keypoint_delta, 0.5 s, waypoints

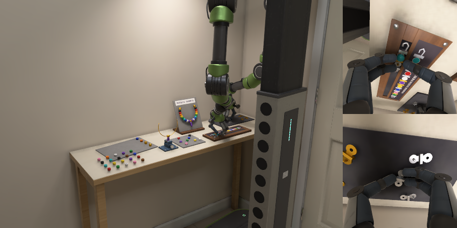R 399 681 2079, 2 100 -5, -71 -2 -70, 12, tips 0 -15 129, 12 13 130, -12 15 130. L 279 664 1770, 13 99 5, -72 6 70, 11, tips 0 15 129, 12 -14 130, -12 -13 130. Base. Camera 1487, 0 29 96, 100 1 0

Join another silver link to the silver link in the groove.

R499493500497499496504499502t500503500i500500500m500498499 L499495501508499491492500507t500493500i500508500m500506501 B500500500
